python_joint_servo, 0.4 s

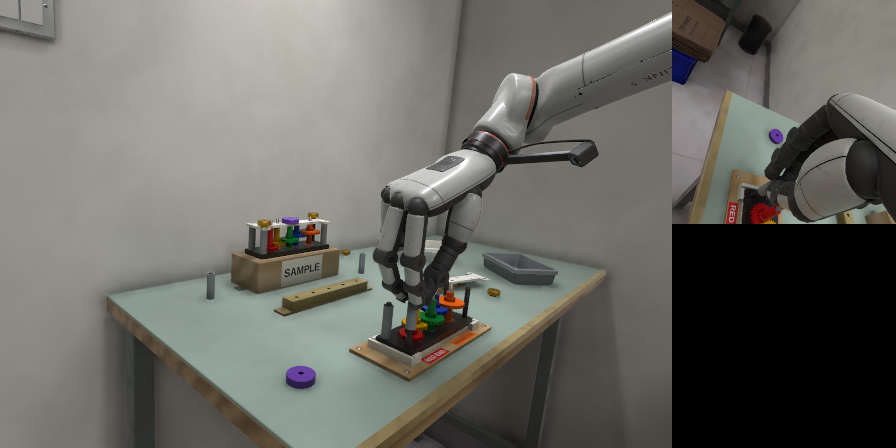R joints -24 -1 110 21 83 -125, 399 321 900, 3 10 -99, -31 95 9, 2, tips 22 55 177, 34 76 178, 9 80 179, -14 59 87, -31 57 79. Torso joints 302. Base. Camera -83 515 1065, 97 -16 -17, -15 -99 7
arm.servo_j([-0.418, -0.025, 1.926, 0.366, 1.443, -2.178])
arm.gripper.move(0.002)
arm.move_thumb(0.022, 0.055, 0.177)
arm.move_index(0.034, 0.076, 0.178)
arm.move_middle(0.009, 0.080, 0.179)
arm.move_ring(-0.014, 0.059, 0.087)
arm.move_little(-0.031, 0.057, 0.079)
torso.move(0.302)
base.move(0.000, 0.000, 0.000)

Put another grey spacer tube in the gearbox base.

arm.servo_j([-0.417, -0.019, 1.948, 0.382, 1.420, -2.190])
arm.gripper.move(0.000)
arm.move_thumb(0.022, 0.061, 0.175)
arm.move_index(0.033, 0.075, 0.178)
arm.move_middle(0.009, 0.076, 0.177)
arm.move_ring(-0.015, 0.059, 0.086)
arm.move_little(-0.030, 0.057, 0.079)
